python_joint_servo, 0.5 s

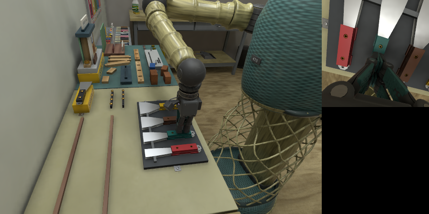R joints 96 13 75 112 91 75 -79, 559 156 52, 0 0 -100, -7 -100 0, 0. Torso joints 661. Base. Camera 778 635 523, -21 -78 -59, -97 23 4
arm.servo_j([1.675, 0.235, 1.311, 1.946, 1.581, 1.315, -1.373])
arm.gripper.move(0.000)
torso.move(0.661)
base.move(0.000, 0.000, 0.000)

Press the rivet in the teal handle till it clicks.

arm.servo_j([1.662, 0.228, 1.290, 1.941, 1.557, 1.301, -1.367])
torso.move(0.659)
